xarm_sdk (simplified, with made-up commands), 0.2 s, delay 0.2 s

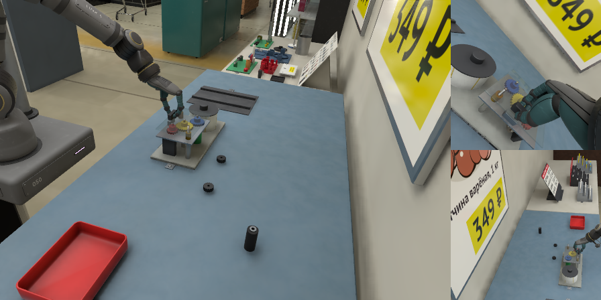R 406 254 117, 9 0 -100, 100 0 9, 7, tips 13 29 105, 18 49 105, 4 49 106. Base. Camera 759 -486 528, -20 81 -55, 95 29 9
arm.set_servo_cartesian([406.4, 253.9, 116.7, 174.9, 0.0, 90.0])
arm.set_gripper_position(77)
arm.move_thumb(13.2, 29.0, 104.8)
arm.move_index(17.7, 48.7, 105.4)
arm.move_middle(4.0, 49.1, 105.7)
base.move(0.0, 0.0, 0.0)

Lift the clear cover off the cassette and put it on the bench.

arm.set_servo_cartesian([407.9, 254.0, 149.3, 174.9, 0.0, 90.0])
arm.set_gripper_position(0)
arm.move_thumb(14.2, 43.0, 100.6)
arm.move_index(16.9, 39.9, 102.3)
arm.move_middle(4.1, 43.3, 103.5)
base.move(-0.2, 0.0, 0.0)
